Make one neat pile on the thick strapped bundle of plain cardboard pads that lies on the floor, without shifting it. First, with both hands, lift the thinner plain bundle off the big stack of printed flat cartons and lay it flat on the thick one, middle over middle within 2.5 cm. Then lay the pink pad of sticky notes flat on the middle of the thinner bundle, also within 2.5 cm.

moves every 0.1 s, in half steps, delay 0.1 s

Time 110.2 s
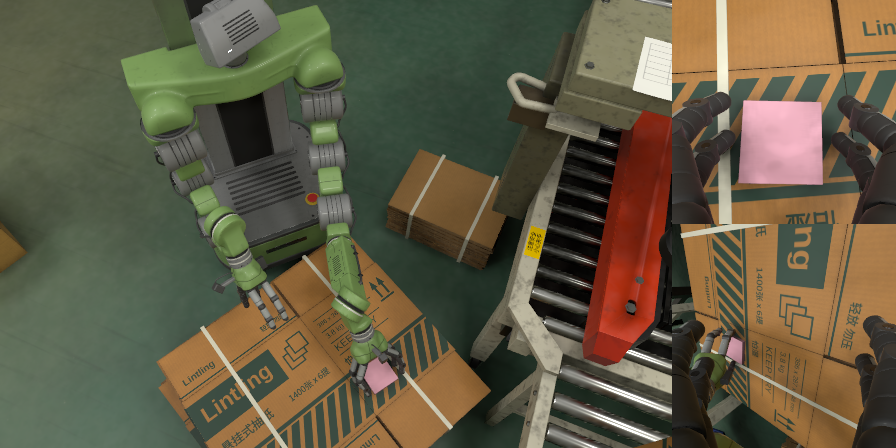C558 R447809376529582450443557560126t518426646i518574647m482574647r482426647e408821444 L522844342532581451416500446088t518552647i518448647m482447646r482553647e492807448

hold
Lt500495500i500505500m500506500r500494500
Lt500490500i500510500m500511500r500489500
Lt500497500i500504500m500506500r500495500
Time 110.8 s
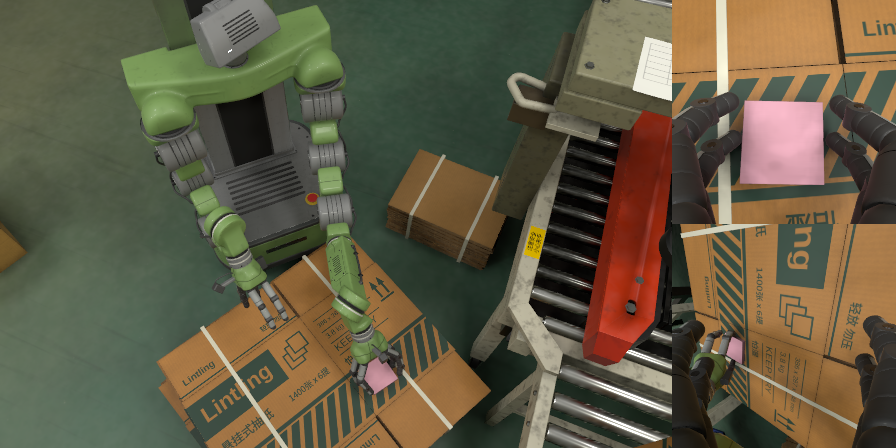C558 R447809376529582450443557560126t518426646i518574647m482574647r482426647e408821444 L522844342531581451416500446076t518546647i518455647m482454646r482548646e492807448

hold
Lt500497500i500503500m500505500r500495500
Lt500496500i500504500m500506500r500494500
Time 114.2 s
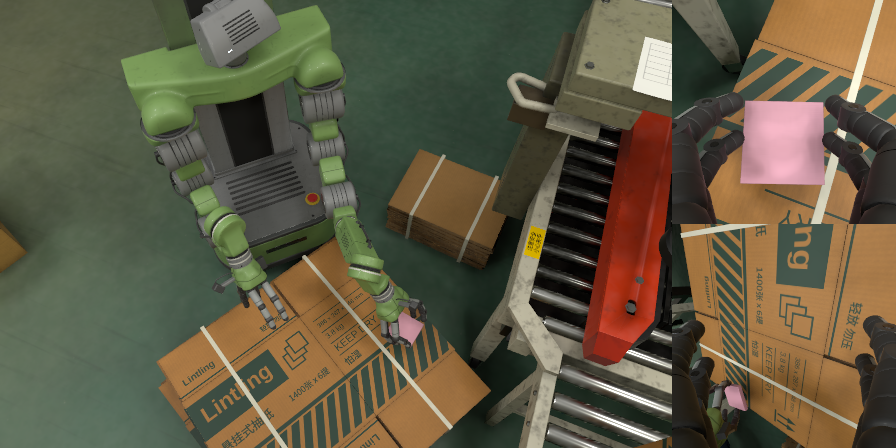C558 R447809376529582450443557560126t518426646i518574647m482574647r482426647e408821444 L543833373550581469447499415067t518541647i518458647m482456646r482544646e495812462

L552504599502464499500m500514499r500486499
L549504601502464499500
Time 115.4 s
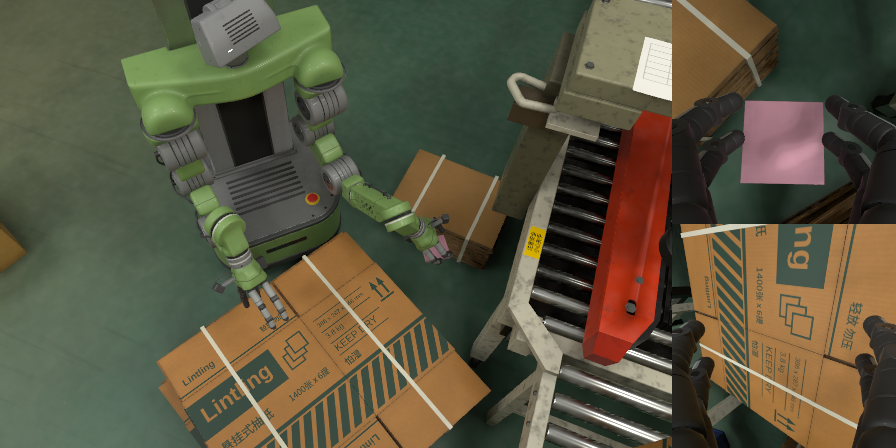C558 R447809376529582450443557560126t518426646i518574647m482574647r482426647e408821444 L570838437557581510519499402067t518541647i518458647m482456647r482543647e496821490

L537520605502464499500m500517498
L537522605503464501500r500483498
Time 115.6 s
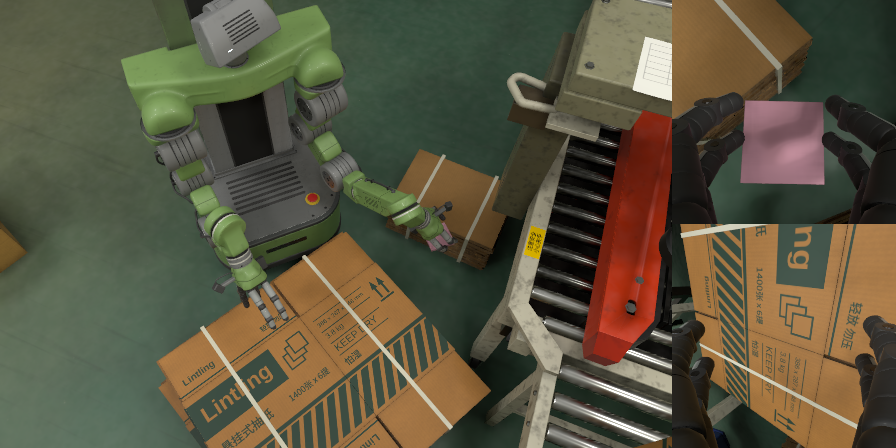C558 R447809376529582450443557560126t518426646i518574647m482574647r482426647e408821444 L575841452555581520535499406067t518541647i518458647m482457647r482543647e496822493

L538522602503464501500
L540524601500464500500m500518498r500482498
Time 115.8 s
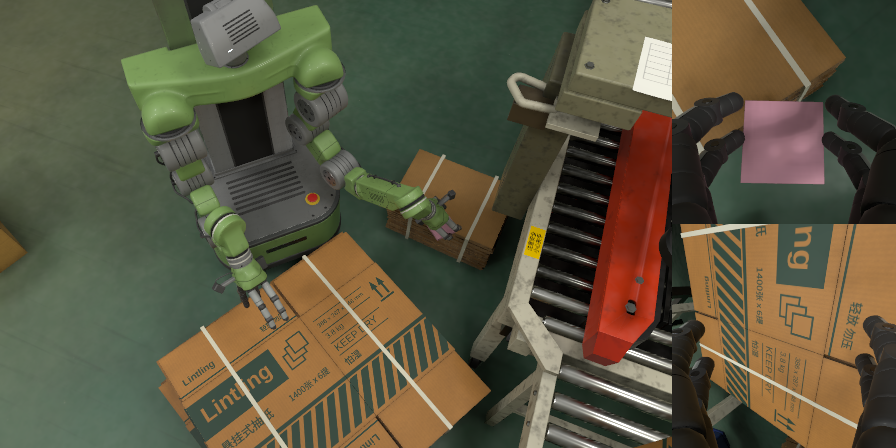C558 R447809376529582450443557560126t518426646i518574647m482574647r482426647e408821444 L578843463551581527547500412067t518541647i518458647m482457647r482543647e496823496

L542528600500466500500
L543530599502466499500
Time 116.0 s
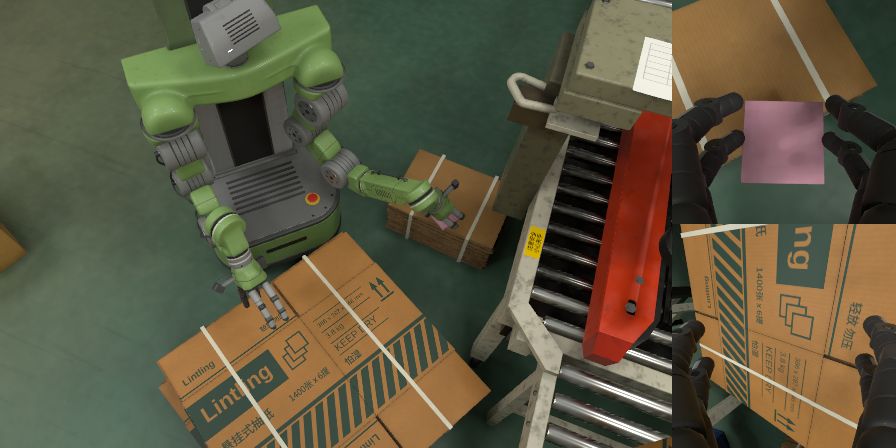C558 R447809376529582450443557560126t518426646i518574647m482574647r482426647e408821444 L582846474547582534559500419067t518541647i518458647m482457647r482543647e497824498

L545530598502468499500
L545532594502468499500m500519497r500482497
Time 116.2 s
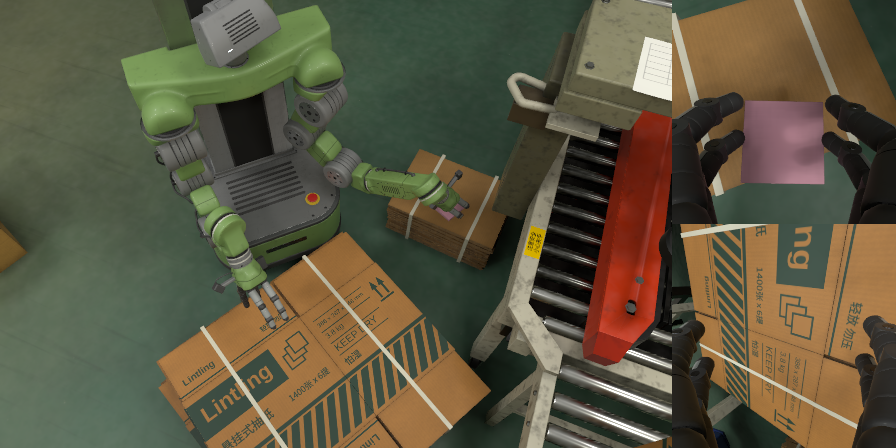C558 R447809376529582450443557560126t518426646i518574647m482574647r482426647e408821444 L587849485542582539568500427067t518541647i518458647m482457647r482543647e499825499

L540534581502470499500r500481497
L531536565502476499500
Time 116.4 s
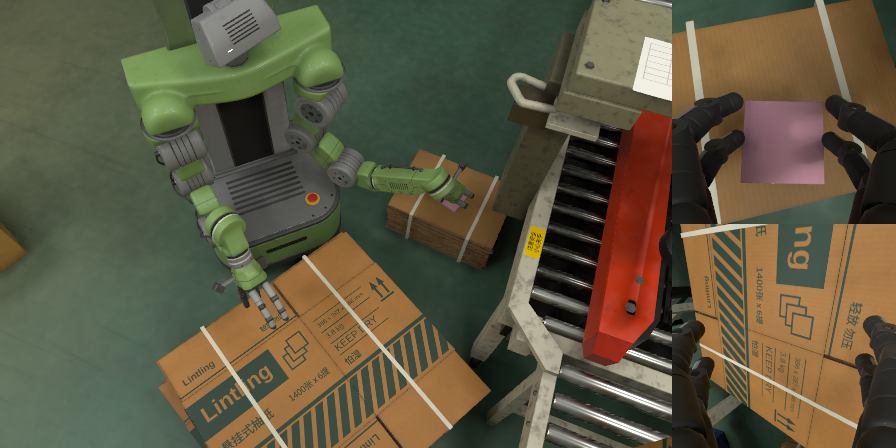C558 R447809376529582450443557560126t518426646i518574647m482574647r482426647e408821444 L590852493539582543574500433067t518541647i518458647m482457647r482543647e502826500

L520538539499484498500
L508540518499492498500m500519497
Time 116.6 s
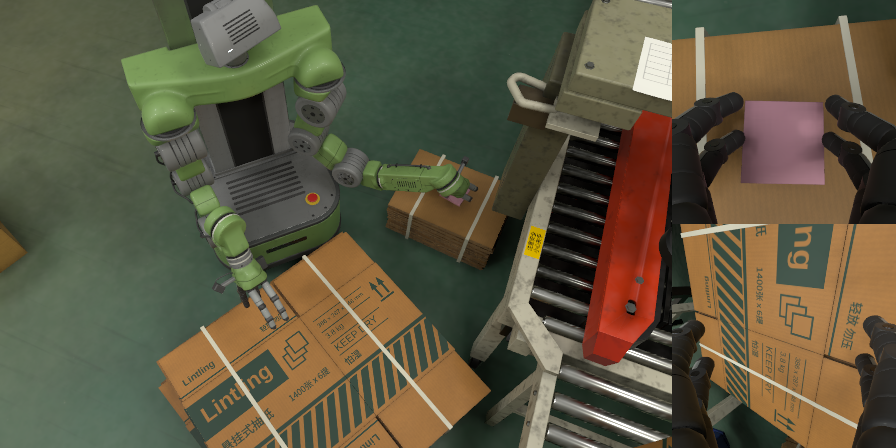C558 R448809376529582450443556560126t518426646i518574647m482574647r482426647e408821444 L595857503533581548582501443067t518541647i518458647m482457647r482543647e505826500

L503534505r500480497
L501526502m500520497
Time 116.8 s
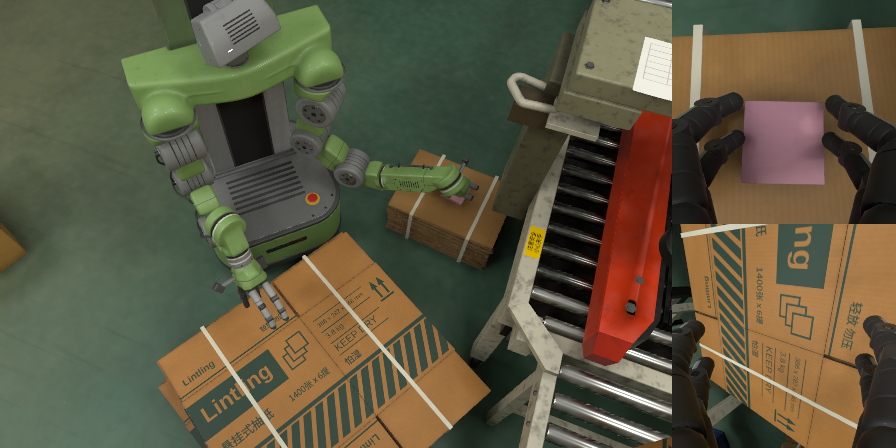C558 R448809376529582450443556560126t518426646i518574647m482574647r482426647e408821444 L596861505531581549584500446067t518541647i518458647m482457647r482543647e506828500

L499514498
hold
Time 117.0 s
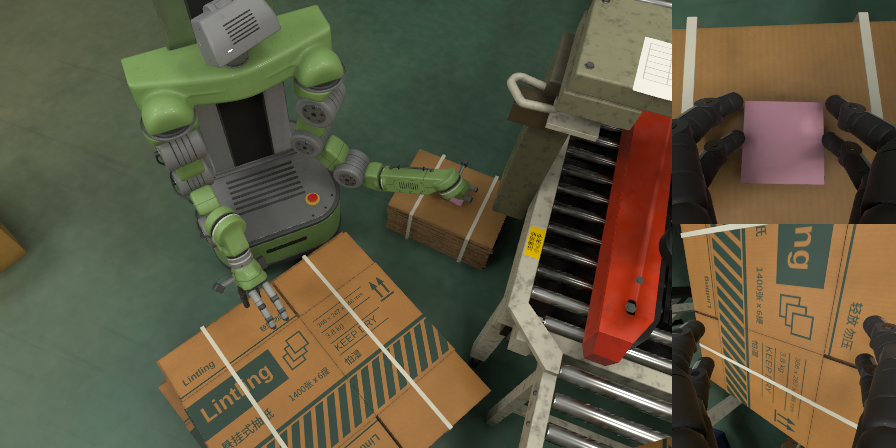C558 R448809376529582450443556560126t518426646i518574647m482574647r482426647e408821444 L596865505531581549584500446067t518541647i518458647m482457646r482543647e505829501

Lm500521497r500480497
hold
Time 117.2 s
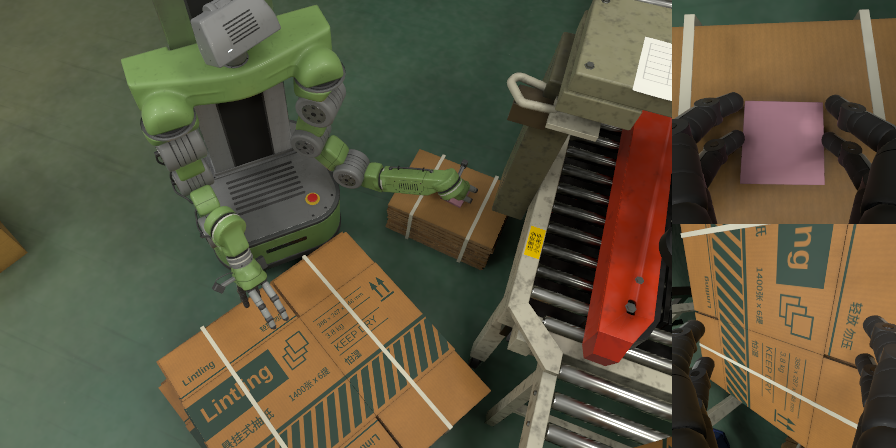C558 R447809376529582450443556560126t518426646i518574647m482574647r482426647e408821444 L596865505532581549584500446067t518541647i518458647m482457646r482543646e505829501

Lt500503500i500497500m500518498r500482498
L498500501t500509500i500491500m500512499r500488499
L498498501t500514500i500486500m500505501r500496501
L500496500t500515500i500485500m500497502r500503502
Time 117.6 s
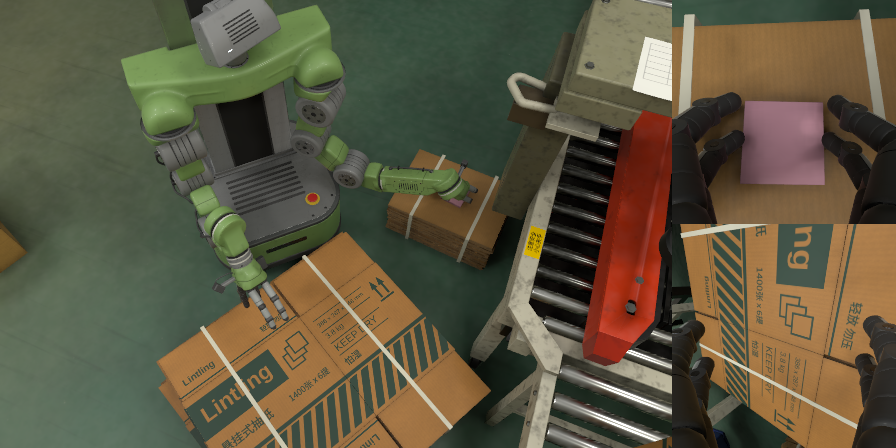C558 R447809376529582450443556560126t518426646i518574647m482574647r482426647e408821444 L596865505532581549584500446074t518545647i518455647m482457646r482543646e505829501

L500490500m500494502r500506502
L500478500m500492501r500508501
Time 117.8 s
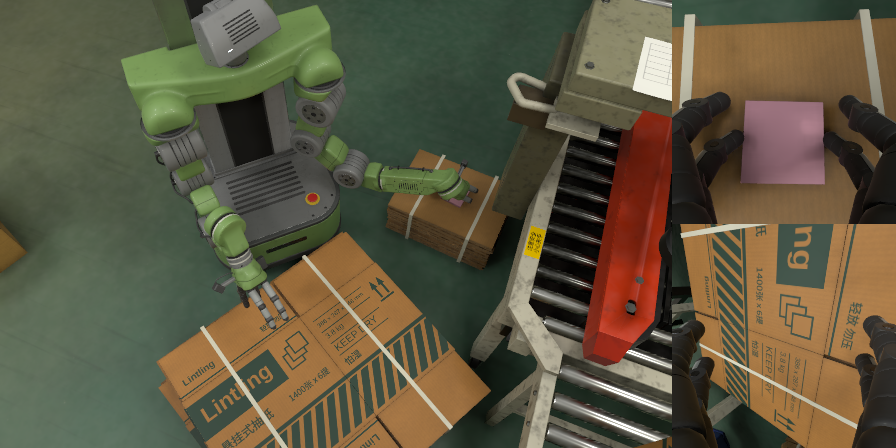C558 R447809376529582450443556560126t518426646i518574647m482574647r482426647e408821444 L596865505532581549584500446090t518553647i518448647m482456647r482545647e505829501

L499462498i500498500m500489499r500511499
L494438494m500490498r500510498
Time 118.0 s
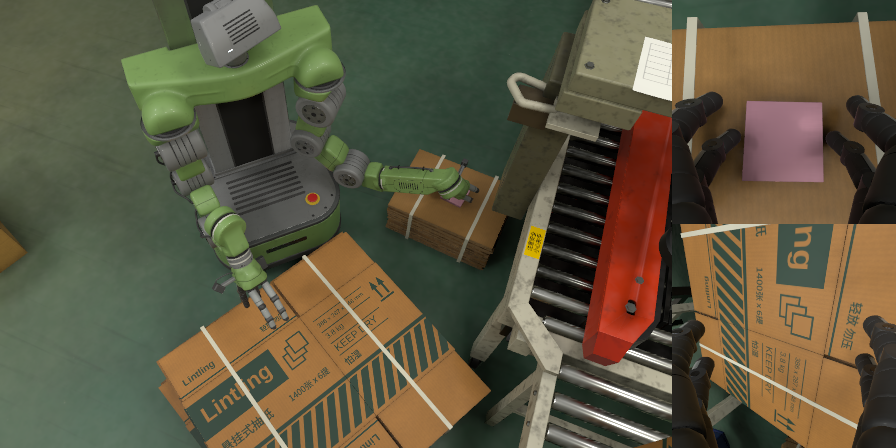C558 R448809376529582450443556560126t518426646i518574647m482574647r482426647e408821444 L596863505532581549584500446103t518560647i518441647m482451648r482550649e505828501

L491418487m500492498r500508498
L487410480
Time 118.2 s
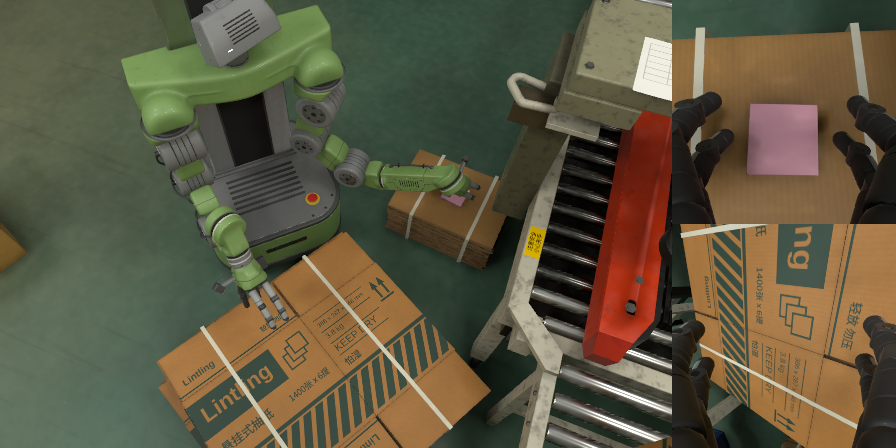C558 R448809376529582450443556560126t518426646i518574647m482574647r482426647e408821444 L595857505532581549584500446104t518560647i518440647m482444648r482556648e506826500

L485414476
L487430480m500499500
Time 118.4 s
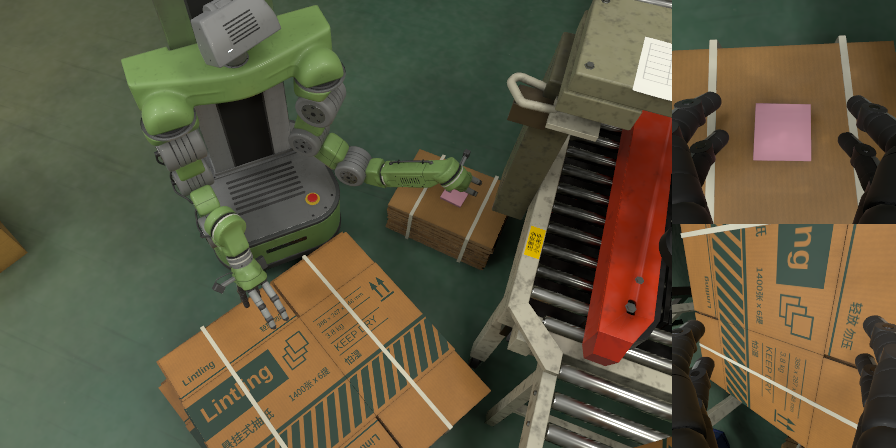C558 R448809376529582450443556560126t518426646i518574647m482574647r482426647e408821444 L594847503532581549584499446104t518560647i518440647m482441647r482560647e507823499

L490450485
L494474494
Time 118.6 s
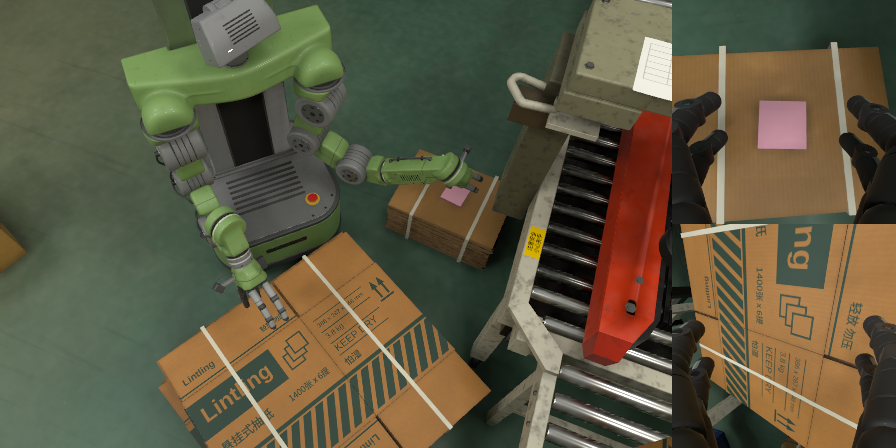C558 R447809376529582450443556560126t518426646i518574647m482574647r482426647e408821444 L592839500532581549584499446104t518560647i518440647m482440646r482560646e508819498

hold
hold
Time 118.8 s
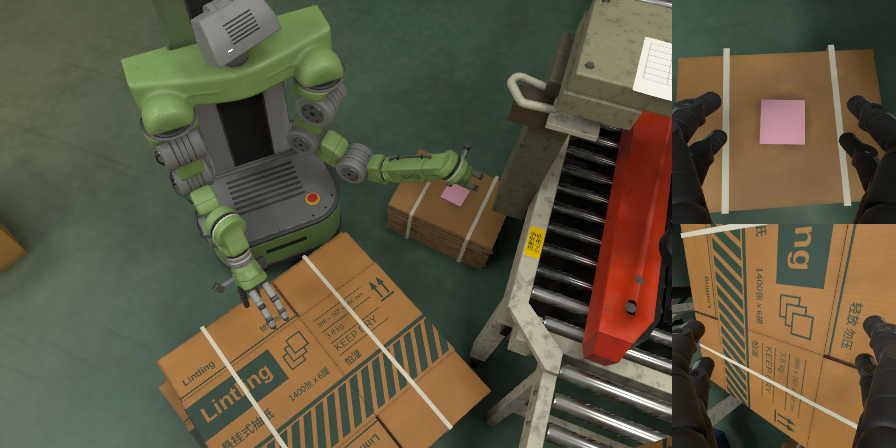C558 R447809376529582450443556560126t518426646i518574647m482574647r482426647e408821444 L592836499532581549584500446104t518560647i518440647m482440646r482560646e508817498

L500498500
hold
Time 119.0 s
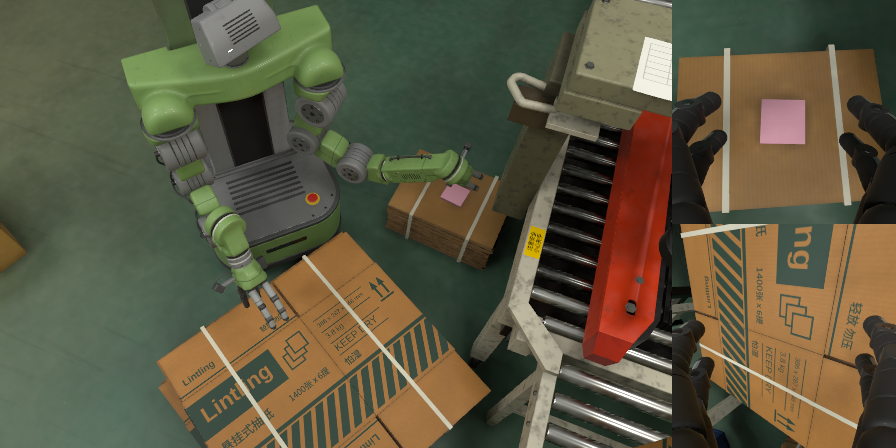C558 R448809376529582450443556560126t518426646i518574647m482574647r482426647e408821444 L592836499532581549584500446104t518560647i518440647m482440646r482560646e508817497

hold
hold
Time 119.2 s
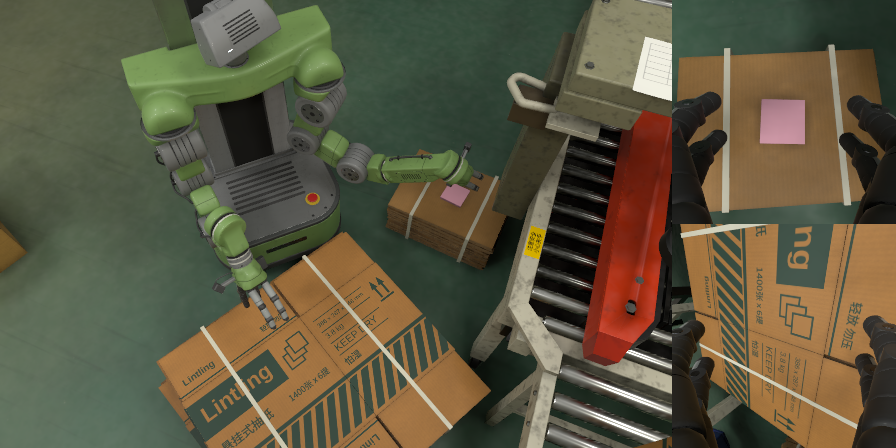C558 R448809376529582450443556560126t518426646i518574647m482574647r482426647e408821444 L592836499532581549584500446104t518560647i518440647m482440646r482560646e508817497

hold
hold
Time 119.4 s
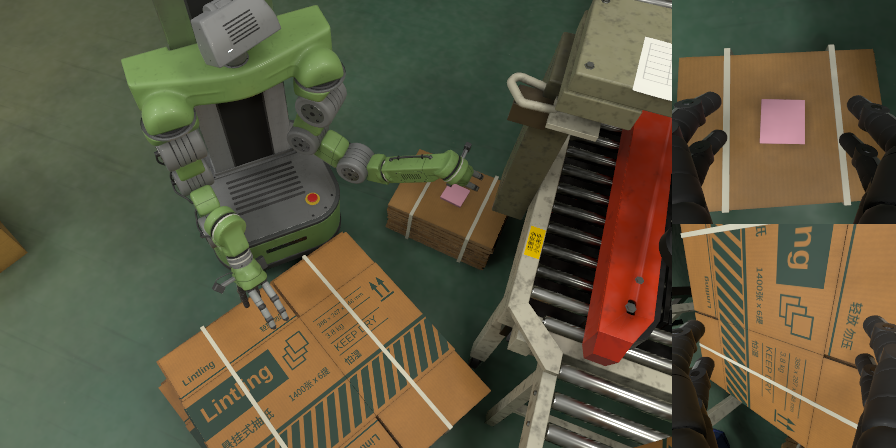C558 R448809376529582450443556560126t518426646i518574647m482574647r482426647e408821444 L592836499532581549584500446104t518560647i518440647m482440646r482560646e508817497

hold
hold
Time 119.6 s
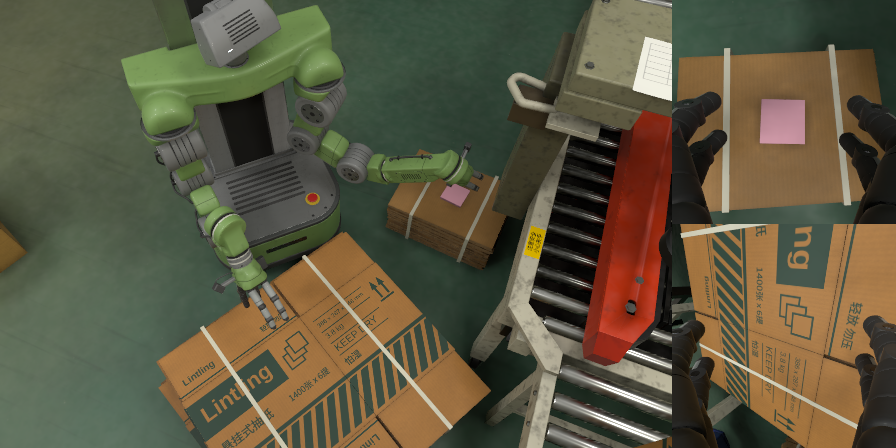C558 R448809376529582450443556560126t518426646i518574647m482574647r482426647e408821444 L592836499532581549584500446104t518560647i518440647m482440646r482560646e508817497

done
